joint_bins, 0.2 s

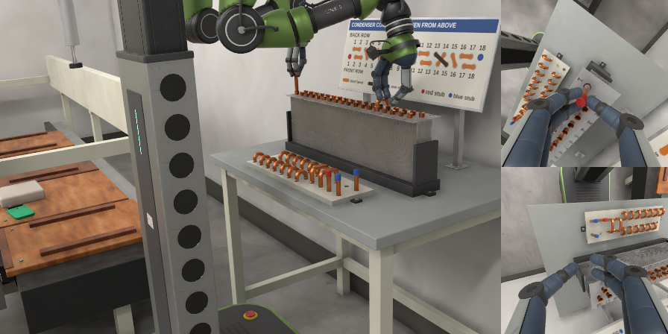R joints 22 -15 121 -21 -96 -116, 340 -323 286, 0 31 -95, 0 95 31, 17, tips 0 -18 145, 12 17 147, -12 17 147. L joints 8 -1 105 -12 -77 -159, 475 293 277, -16 -6 -99, 85 49 -17, 3, tips 0 10 145, 12 -11 146, -12 -10 146. Torso joints 834. Base. Camera -520 -1291 522, 43 86 -29, 88 -46 -7

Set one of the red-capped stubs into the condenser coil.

128 128 128 128 128 128 36 128 128 128 128 128 128 128 128 128 128 128 125 128 130 129 0 128 128 128 128 128 128 128 128 128 128 128 128 128
